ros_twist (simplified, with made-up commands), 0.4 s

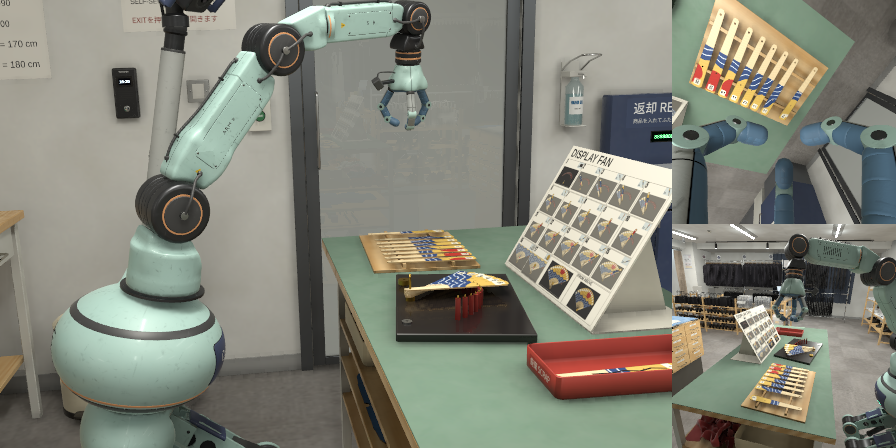R 495 247 305, 1 17 -98, 4 98 17, 34, tips 0 -25 133, 21 13 133, -22 13 133. Base. Camera 101 -1383 452, 13 97 -22, 99 -14 -3

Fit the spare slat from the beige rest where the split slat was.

twist: {linear: {x: 0.000, y: 0.000, z: 0.000}, angular: {x: 0.00, y: 0.00, z: 0.00}}
gripper: {position: 0.034}
thumb: {thumb_x: 0.000, thumb_y: 0.000, thumb_z: 0.000}
index: {index_x: 0.000, index_y: 0.000, index_z: 0.000}
middle: {middle_x: 0.000, middle_y: 0.000, middle_z: 0.000}
cmd_vel: {linear: {x: -0.007, y: 0.145}, angular: {z: -0.010}}
